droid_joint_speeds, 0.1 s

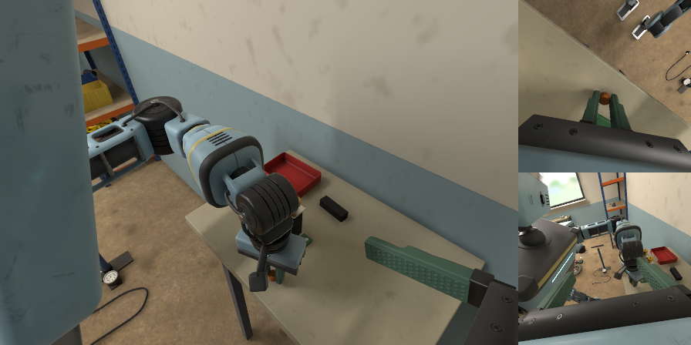R joints 88 33 -10 114 -55 89 -19, 390 -139 325, -20 94 -29, 98 21 0, 110. L joints 120 23 -91 108 -91 89 -64, 448 50 23, 1 0 -100, -52 85 0, 19. Torso joints 366. Base. Camera 303 -190 541, 37 65 -67, 84 -54 -7

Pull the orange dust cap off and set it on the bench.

[0.00, 0.00, 0.00, 0.00, 0.00, 0.00, 0.00, 0.00, -0.07, 0.01, -0.05, 0.00, -0.09, -0.06, 0.00, 1.00, 0.000, 0.000, 0.000, 0.00]
